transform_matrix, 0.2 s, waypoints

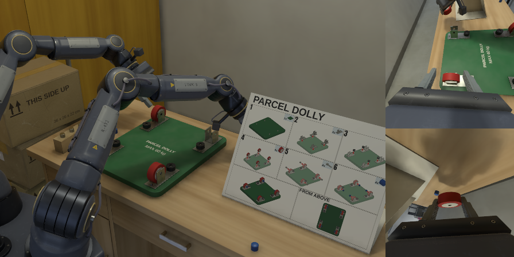R 685 -386 819, 28 -64 -72, 76 60 -23, 54. L 643 23 865, 11 -72 -68, -99 2 -17, 66. Base. Camera -411 -912 1550, 70 52 -50, 59 -81 -2
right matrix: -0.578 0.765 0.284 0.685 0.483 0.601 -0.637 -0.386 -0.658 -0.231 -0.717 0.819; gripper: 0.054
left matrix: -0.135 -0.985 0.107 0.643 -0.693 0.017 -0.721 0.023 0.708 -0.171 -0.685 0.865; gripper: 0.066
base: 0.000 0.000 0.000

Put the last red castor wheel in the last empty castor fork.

right matrix: -0.923 0.305 0.236 0.666 0.076 0.745 -0.663 -0.339 -0.378 -0.594 -0.710 0.829; gripper: 0.044
left matrix: -0.130 -0.985 0.114 0.644 -0.694 0.008 -0.720 0.023 0.708 -0.173 -0.685 0.865
